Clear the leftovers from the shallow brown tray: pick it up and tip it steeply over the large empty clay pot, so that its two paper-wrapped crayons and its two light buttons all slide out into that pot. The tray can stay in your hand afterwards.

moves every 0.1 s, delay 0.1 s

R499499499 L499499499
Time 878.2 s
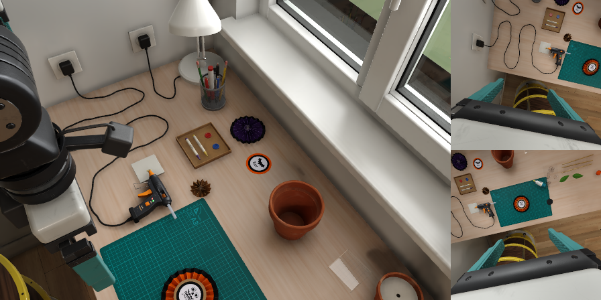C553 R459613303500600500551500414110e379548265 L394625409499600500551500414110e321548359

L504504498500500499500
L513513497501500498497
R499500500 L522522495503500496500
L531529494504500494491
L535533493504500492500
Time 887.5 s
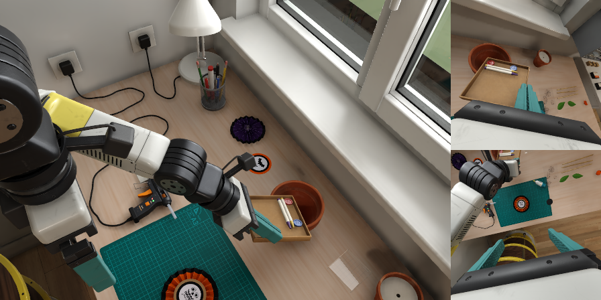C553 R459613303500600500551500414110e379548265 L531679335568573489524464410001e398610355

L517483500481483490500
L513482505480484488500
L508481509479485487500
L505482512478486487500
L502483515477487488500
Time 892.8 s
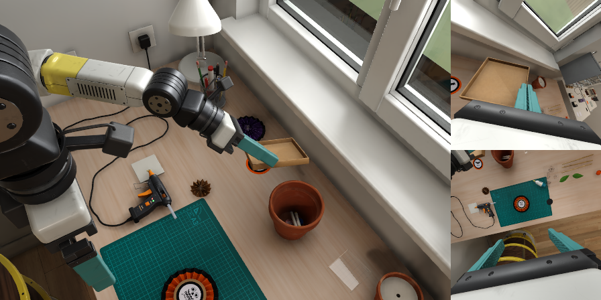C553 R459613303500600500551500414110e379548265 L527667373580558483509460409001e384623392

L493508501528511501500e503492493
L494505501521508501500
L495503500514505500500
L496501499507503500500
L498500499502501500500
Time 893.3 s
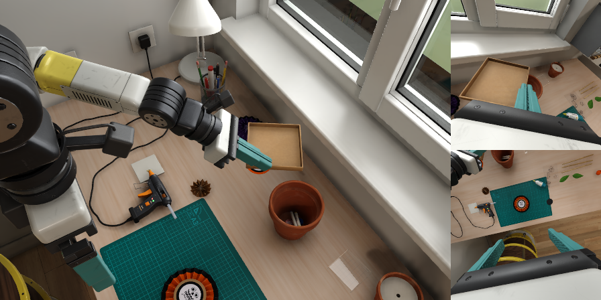C553 R459613303500600500551500414110e379548265 L525670373577563494493499400001e385618390

hold
hold
hold
hold
L498499500
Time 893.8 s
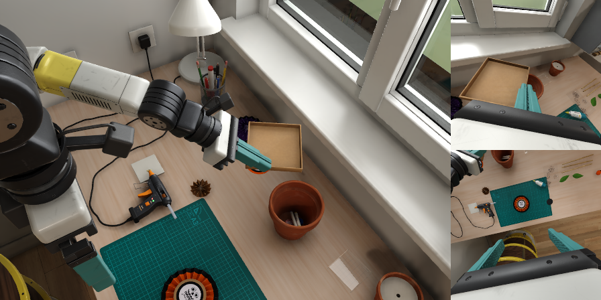C553 R459613303500600500551500414110e379548265 L525671373577564494493500400001e385619390

hold
hold
hold
hold
hold
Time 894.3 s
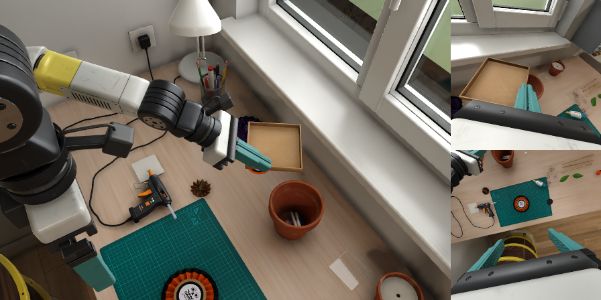C553 R459613303500600500551500414110e379548265 L524671373577564494493500400001e385619390

done
